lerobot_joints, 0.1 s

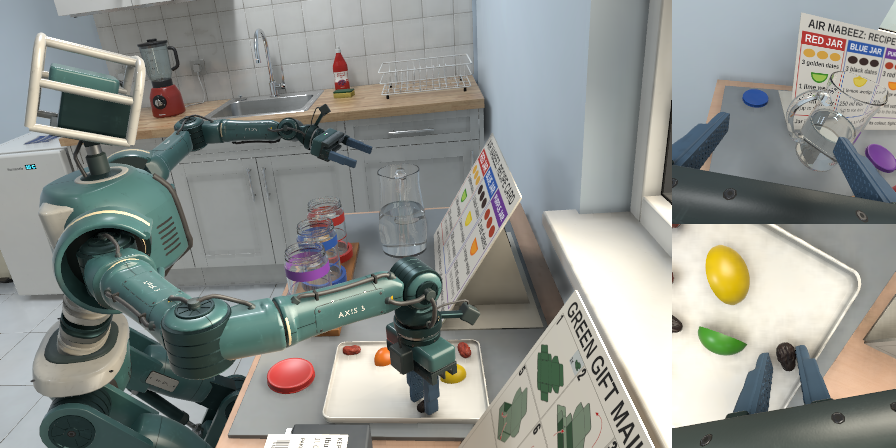R joints 88 66 -91 76 90 -87 -7, 491 -477 31, 0 0 -100, 28 -96 0, 26. L joints 109 65 -108 96 -62 20 -22, 619 253 216, 74 -56 -36, -60 -80 0, 110. Torso joints 263. Base. Camera 265 -1125 637, 17 90 -39, 96 -24 -12
{"right_j1.pos": 88.3, "right_j2.pos": 66.4, "right_j3.pos": -91.0, "right_j4.pos": 75.9, "right_j5.pos": 89.7, "right_j6.pos": -87.4, "right_j7.pos": -7.1, "right_grip.pos": 24, "left_j1.pos": 108.6, "left_j2.pos": 64.7, "left_j3.pos": -108.3, "left_j4.pos": 95.8, "left_j5.pos": -61.9, "left_j6.pos": 20.2, "left_j7.pos": -21.8, "left_grip.pos": 100, "t1.pos": 263.0, "forward.pos": 0.0, "left.pos": 0.0, "turn_left.pos": 0.0}

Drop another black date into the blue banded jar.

{"right_j1.pos": 87.8, "right_j2.pos": 66.3, "right_j3.pos": -91.0, "right_j4.pos": 75.6, "right_j5.pos": 89.7, "right_j6.pos": -86.9, "right_j7.pos": -7.3, "right_grip.pos": 24, "left_j1.pos": 108.6, "left_j2.pos": 64.7, "left_j3.pos": -108.3, "left_j4.pos": 95.8, "left_j5.pos": -61.9, "left_j6.pos": 20.2, "left_j7.pos": -21.8, "left_grip.pos": 100, "t1.pos": 263.0, "forward.pos": -0.2, "left.pos": 0.0, "turn_left.pos": 0.0}
